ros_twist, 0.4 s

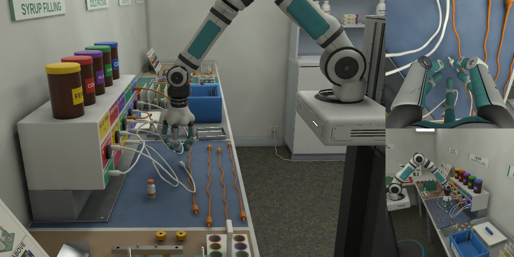R 570 -70 874, 1 -3 -100, -40 91 -3, 33, tips 0 -24 146, 23 -7 146, 15 20 147, -14 20 147, -23 -7 146. Base. Camera 496 1192 1375, 2 -94 -33, -100 -2 -2

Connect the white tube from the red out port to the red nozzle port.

twist: {linear: {x: -0.018, y: 0.032, z: -0.096}, angular: {x: 0.00, y: 0.00, z: -0.07}}
gripper: {position: 0.033}
thumb: {thumb_x: 0.000, thumb_y: 0.000, thumb_z: 0.000}
index: {index_x: 0.000, index_y: 0.000, index_z: 0.000}
middle: {middle_x: 0.000, middle_y: 0.000, middle_z: 0.000}
ring: {ring_x: 0.000, ring_y: 0.000, ring_z: 0.000}
little: {little_x: 0.000, little_y: 0.000, little_z: 0.000}
cmd_vel: {linear: {x: 0.000, y: 0.000}, angular: {z: 0.000}}
